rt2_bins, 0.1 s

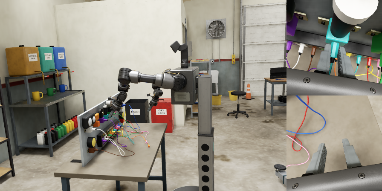R 480 -320 985, 50 0 -87, 0 -100 0, 33. L 665 189 1056, 58 7 -81, 12 -99 0, 15. Base. Camera -304 2064 1584, 33 -93 -17, -94 -32 -5

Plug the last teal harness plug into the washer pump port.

0 128 128 128 128 128 128 180 128 128 128 128 128 128 193 128 128 128
